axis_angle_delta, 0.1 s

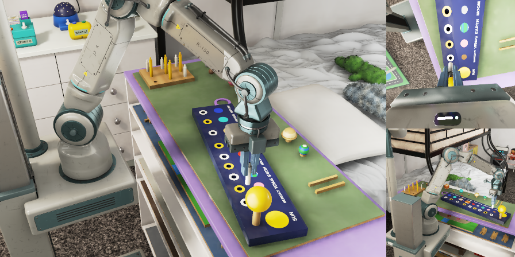R 375 -372 141, 0 0 -100, 98 -19 0, 10. Base. Camera -49 -999 754, 34 76 -56, 91 -42 -1

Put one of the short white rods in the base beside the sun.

position: 0.0 0.1 -0.8; rotation: 0.02 -0.03 -1.00 0.6; gripper: 0.0
base: 0.0 0.0 0.0
